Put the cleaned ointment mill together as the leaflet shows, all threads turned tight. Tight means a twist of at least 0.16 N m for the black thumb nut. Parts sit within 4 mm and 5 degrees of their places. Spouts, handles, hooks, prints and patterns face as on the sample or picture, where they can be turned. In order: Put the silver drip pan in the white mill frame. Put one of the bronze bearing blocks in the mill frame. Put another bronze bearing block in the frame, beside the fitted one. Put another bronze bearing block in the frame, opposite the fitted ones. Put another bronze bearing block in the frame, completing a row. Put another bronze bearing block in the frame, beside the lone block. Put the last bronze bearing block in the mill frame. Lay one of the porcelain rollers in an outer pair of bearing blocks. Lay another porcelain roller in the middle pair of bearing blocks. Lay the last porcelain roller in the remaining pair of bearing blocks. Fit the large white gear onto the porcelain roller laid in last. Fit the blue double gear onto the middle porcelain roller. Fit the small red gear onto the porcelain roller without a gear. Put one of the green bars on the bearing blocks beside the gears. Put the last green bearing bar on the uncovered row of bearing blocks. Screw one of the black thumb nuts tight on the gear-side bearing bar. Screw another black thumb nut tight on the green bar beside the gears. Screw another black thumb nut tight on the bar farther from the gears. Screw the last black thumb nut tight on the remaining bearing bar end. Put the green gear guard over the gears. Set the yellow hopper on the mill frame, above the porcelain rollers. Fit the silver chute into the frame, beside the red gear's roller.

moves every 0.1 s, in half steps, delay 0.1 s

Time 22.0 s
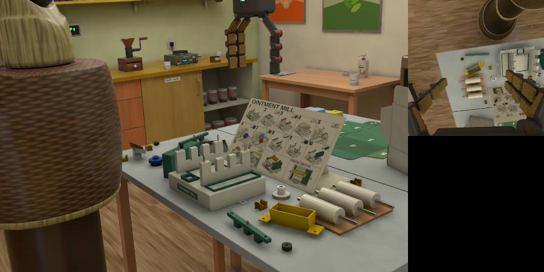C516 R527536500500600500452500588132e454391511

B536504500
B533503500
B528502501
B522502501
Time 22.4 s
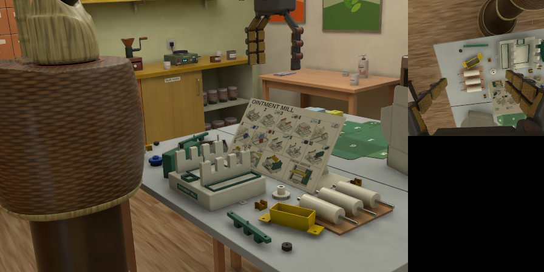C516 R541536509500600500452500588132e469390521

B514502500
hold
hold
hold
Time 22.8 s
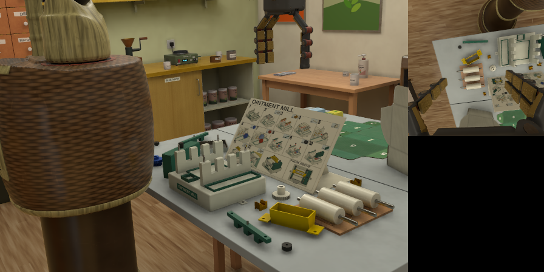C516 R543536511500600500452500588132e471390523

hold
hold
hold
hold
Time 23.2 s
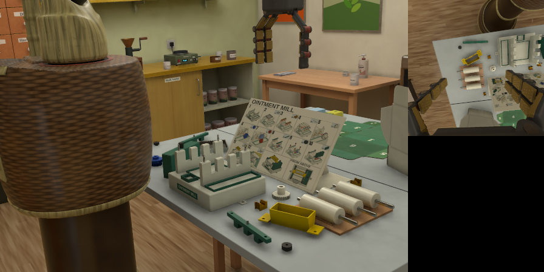C516 R543536511500600500452500588132e472390523

R496496501
hold
hold
hold
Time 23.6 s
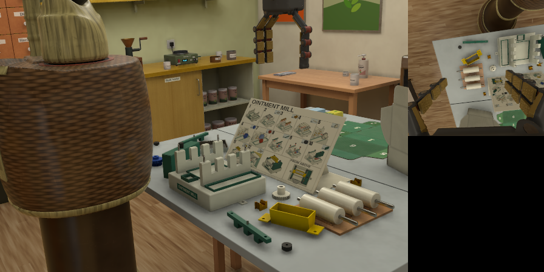C516 R543536511500600500452500588132e472390523

R499502502
R499510502e506516501
R496520501e504528501
R494530499e502538501
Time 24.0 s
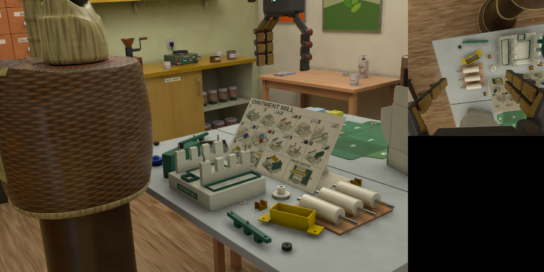C516 R543538511500600500452500588132e472391523

R496536501e504542501
R496544501e508548500
R498548500e510550500
R498546500e510548500
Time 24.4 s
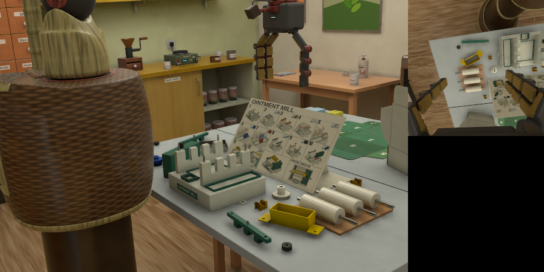C516 R543549511500600500452500588132e473402523

R496540501e506544501
R496534501e502542501
R496534501e502544501
R496538501e504544501
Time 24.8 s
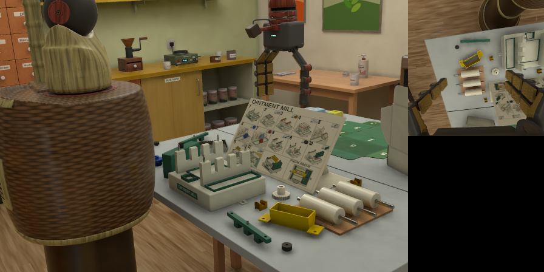C516 R543556511500600500452500588132e473409523

R498538500e506544501
R498538500e506544501
R498536500e504544501
R496540501e506544501
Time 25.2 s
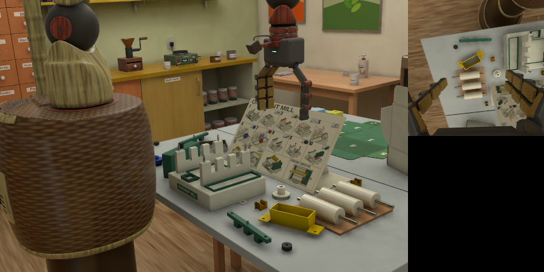C516 R543567511500600500452500588132e473420523

R496534501e504540501
R496532501e504540501
R498534500e504542501
R496536501e506544501
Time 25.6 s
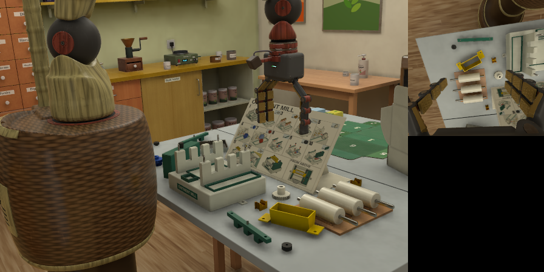C516 R543574511500600500452500588132e473426523

R496534501e504540501
R498534500e506540501
R498534500e506540501
R498534500e504540501
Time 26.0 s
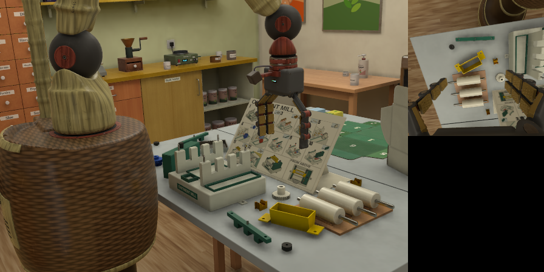C516 R543583511500600500452500588132e473437523

R496532501e502540501
R496534501e504540501
R496532501e504538501
R498532500e506538501
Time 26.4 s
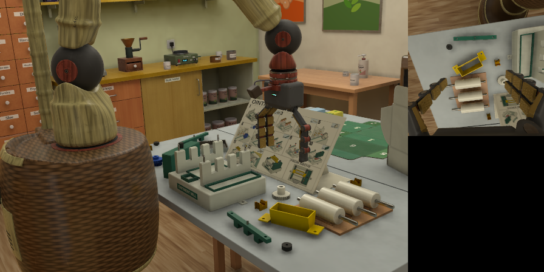C516 R543591511500600500452500588132e473445523

R498530500e504538501
R498528500e502536501
R498522500e499534502
R498512500e499524502
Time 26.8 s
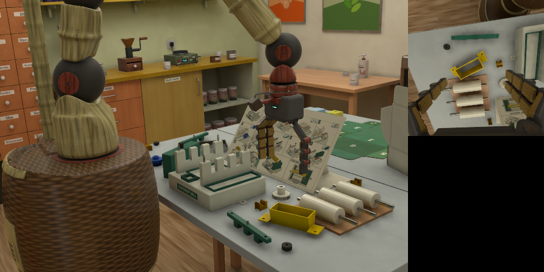C516 R543598511500600500452500588132e472452523

hold
hold
hold
hold
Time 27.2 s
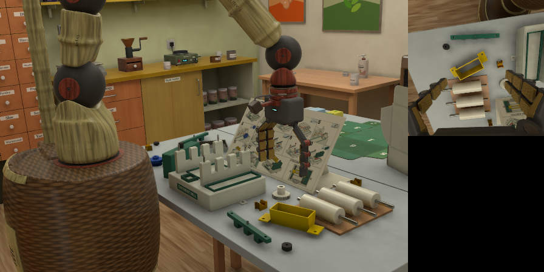C516 R543598511500600500452500588132e472453523

hold
R491494525500500500460
R485488553500500500460
R479482579500500500460
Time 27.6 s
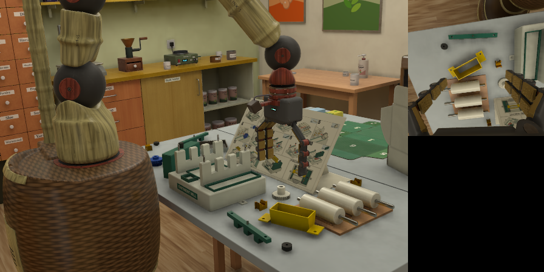C516 R542597516500600500452500588132e470452525

R473478595
R467478604500500500460
R463478605502498500460
R460478604502494501460
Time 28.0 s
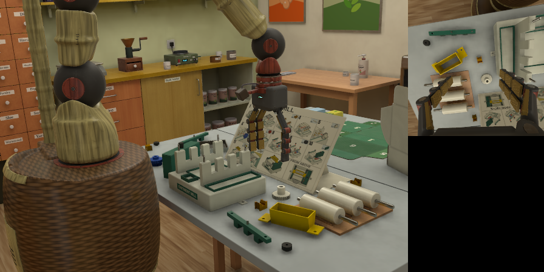C516 R536593537500600499452501588102e463448534

R460478604502488501460
R460478604502480500460
R458480604502476501460
R458482604502474501460
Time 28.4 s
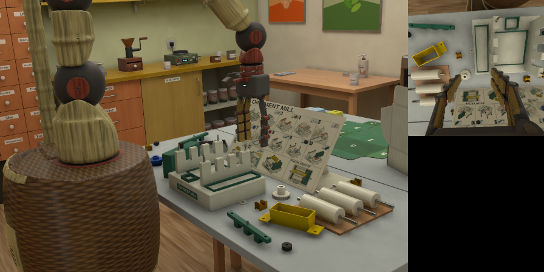C516 R527589559500600499442501581065e456445542

R461484606502474501460
R463488605502474501466
R465490605502474501500
R465494605504472501500
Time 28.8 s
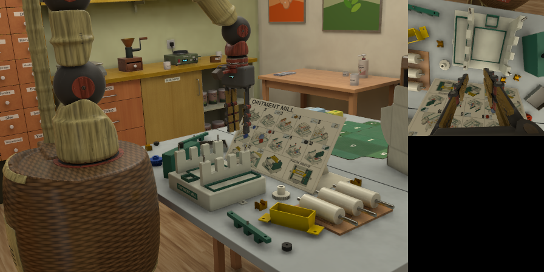C516 R519587582500600498427501569029e452445549

R467498606504472501500
R471502607502474501500
R476506608502474501500
R480512607502474501500
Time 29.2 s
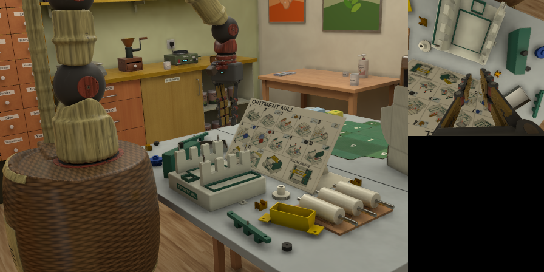C516 R513588605500600499415501553022e453447559

R484516606502474500500
R488522607504474499500
R492526607504472501500
R495532604502472501500
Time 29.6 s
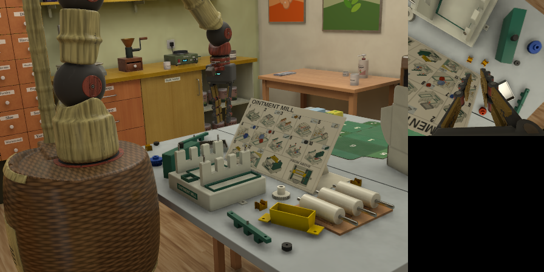C516 R510592626500600499408501538022e455451569

R499538603502474500500
R503544600504474499500
R508548597504474499500
R511552594502474500500
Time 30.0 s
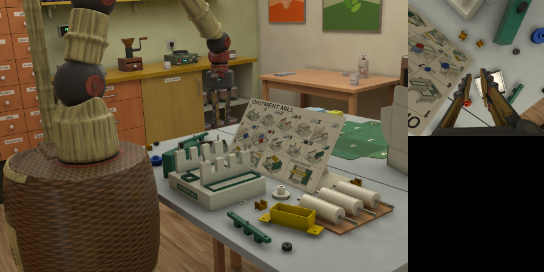C516 R511603650500600499401501517022e462464588

R512556589502474500500
R512558579504476499500
R511556567504478499500
R510548543504482499500
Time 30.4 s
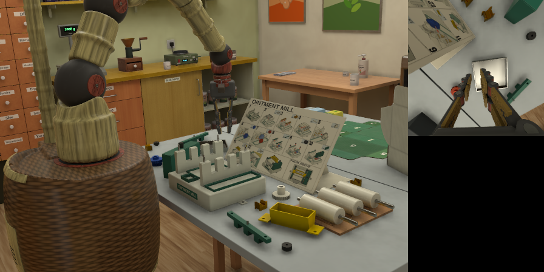C516 R513614666500600499400500501022e466475599

R505538523502488500500
R502520508
hold
hold
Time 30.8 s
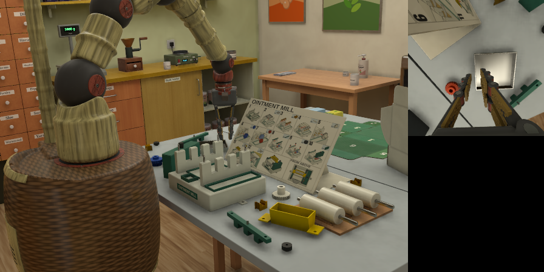C516 R514621671500600499400500494022e468483605

hold
hold
hold
R501494498
hold
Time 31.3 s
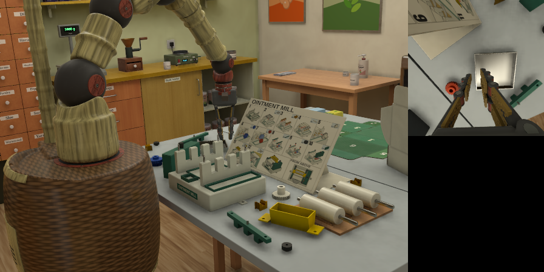C516 R514621671500600500400500494022e468483605

R499494496
hold
hold
hold
R499510496
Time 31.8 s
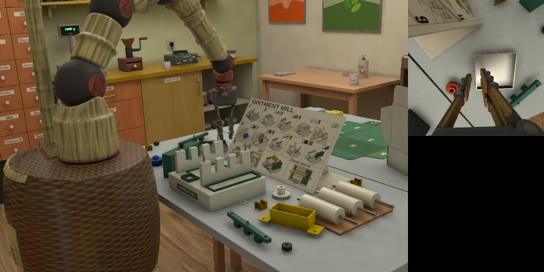C516 R514621671500600500400500494022e468483605

R499522494
R499528494
R500522498500500500478
R500516498
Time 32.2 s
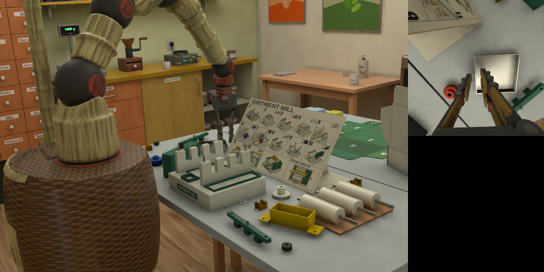C516 R514626671500600499400500494022e469486607

R500512498502500500500
hold
hold
hold
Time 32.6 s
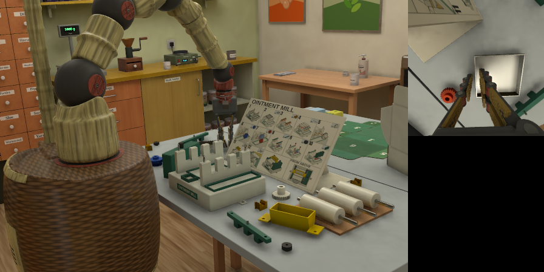C516 R514629671500600500400500494013e470487607

hold
hold
hold
hold
